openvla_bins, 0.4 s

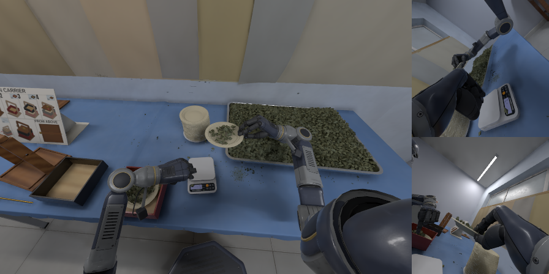R 140 -16 579, -91 25 34, -41 -70 -59, 0, tips 15 35 124, 23 47 125, 6 47 124, -10 43 56, -22 42 51. L -57 154 559, 39 31 87, -88 39 26, 0, tips 21 -44 80, 17 -47 124, 6 -43 74, -10 -40 66, -22 -39 60. Base. Head -12 47. Camera 1382, 0 -68 -73

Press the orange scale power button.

144 114 128 126 122 122 0 128 128 128 128 128 128 128 128 128 128 128 128 128 128 128 170 146 135 138 124 131 0 128 128 128 128 128 128 128 128 128 128 128 128 128 128 128 128 128 128 128 128
